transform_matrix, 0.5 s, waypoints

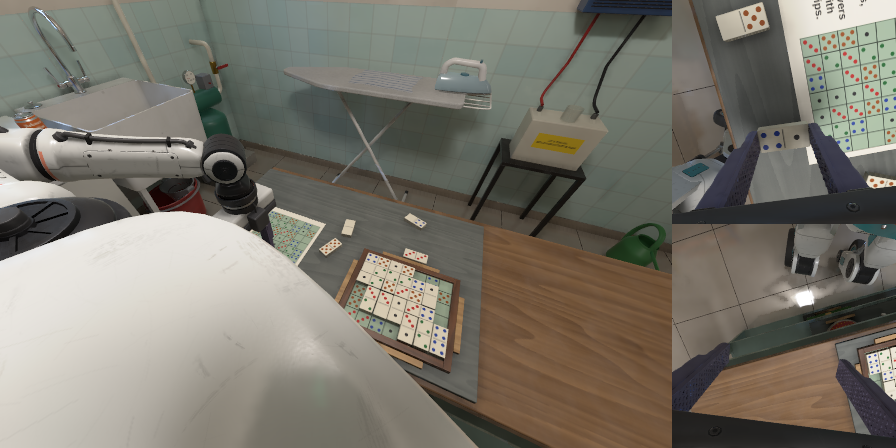R 322 -188 271, 0 0 -100, 0 100 0, 128. L 217 435 68, 0 1 -100, 94 35 0, 58. Base. Head 49 46. Camera 123 61 534, 46 52 -72, 75 -66 0
right matrix: -1.000 0.000 0.002 0.322 0.000 1.000 -0.001 -0.188 -0.002 -0.001 -1.000 0.271; gripper: 0.128
left matrix: -0.354 0.935 -0.003 0.217 0.935 0.354 0.008 0.435 0.008 0.000 -1.000 0.068; gripper: 0.058
base: 0.000 0.000 0.000
head: 0.850 0.804

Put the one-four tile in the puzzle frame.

right matrix: -1.000 0.000 0.002 0.322 0.000 1.000 0.000 -0.188 -0.002 0.000 -1.000 0.271
left matrix: 0.304 0.953 0.002 0.292 0.953 -0.304 -0.001 0.316 -0.001 0.002 -1.000 0.070; gripper: 0.054
head: 0.847 0.803
